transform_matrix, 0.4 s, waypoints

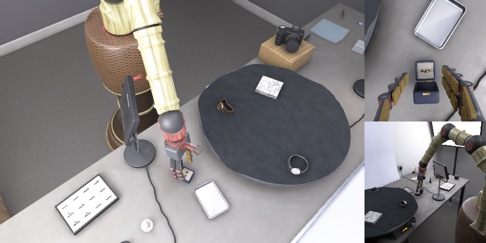R 755 37 67, 13 11 -99, 66 -76 0, 74. Camera 1194 -142 1012, -55 21 -81, 37 93 0
matrix: 0.744 0.656 0.131 0.755 0.647 -0.755 0.109 0.037 0.170 0.004 -0.985 0.067; gripper: 0.074

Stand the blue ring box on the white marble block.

matrix: 0.738 0.662 0.132 0.757 0.652 -0.749 0.116 0.038 0.176 0.000 -0.984 0.034; gripper: 0.048
